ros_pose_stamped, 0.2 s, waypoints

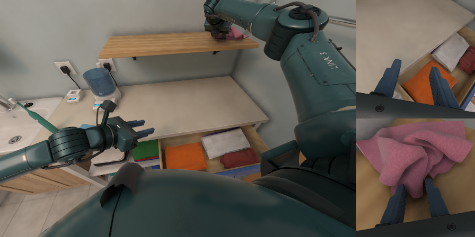R 713 -481 1220, 48 -62 -61, -78 -62 1, 30. L 388 -7 1055, 40 -74 -53, -88 -47 -1, 45. Base. Head -20 49. Camera 103 -27 1398, 62 -23 -75, -34 -94 0
right_pose: {position: {x: 0.7125, y: -0.4813, z: 1.2201}, orientation: {x: 0.810, y: -0.389, z: 0.393, w: 0.197}}
right_gripper: {position: 0.0301}
left_pose: {position: {x: 0.3883, y: -0.0068, z: 1.0546}, orientation: {x: 0.750, y: -0.451, z: 0.417, w: 0.245}}
left_gripper: {position: 0.0445}
base: {forward: 0.0000, left: 0.0000, turn_left: 0.000}
head: {pan: -0.350, tilt: 0.849}

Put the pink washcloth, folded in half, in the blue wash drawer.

right_pose: {position: {x: 0.7124, y: -0.4813, z: 1.2200}, orientation: {x: 0.810, y: -0.388, z: 0.393, w: 0.197}}
right_gripper: {position: 0.0160}
left_pose: {position: {x: 0.3893, y: -0.0069, z: 1.0552}, orientation: {x: 0.750, y: -0.451, z: 0.417, w: 0.245}}
head: {pan: -0.350, tilt: 0.844}
